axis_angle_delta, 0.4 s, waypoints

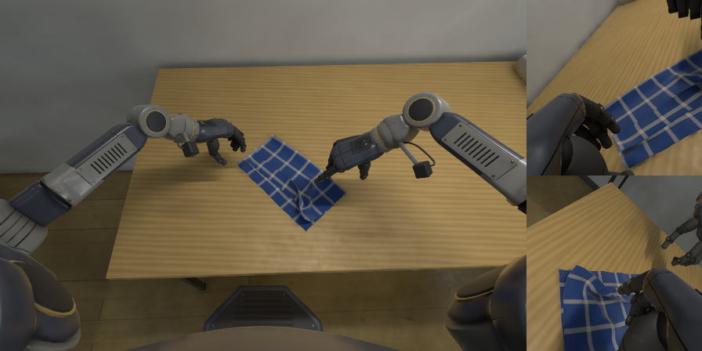R 418 -196 907, 0 0 -100, -10 100 0, 72, tips 15 -12 123, 15 106 124, 6 44 74, -10 40 66, -21 38 62. L 498 85 897, -9 -25 -96, -64 76 -14, 39, tips 15 -18 125, 20 -79 127, 4 -64 121, -12 -68 120, -28 -73 109. Base. Head 0 60. Camera 100 0 1478, 50 0 -87, 0 -100 0

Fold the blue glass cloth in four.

right gripper: 7.2; thumb: 0.0 0.0 0.0; index: 0.0 0.0 0.0; middle: 0.0 0.0 0.0; ring: 0.0 0.0 0.0; little: 0.1 0.0 -0.1
left gripper: 7.1; thumb: 0.0 3.0 -0.2; index: -0.5 -2.7 -0.4; middle: 0.2 2.2 -4.2; ring: 0.2 2.8 -5.2; little: 0.7 3.3 -4.6
base: 0.0 0.0 0.0
head: -0.1 0.0
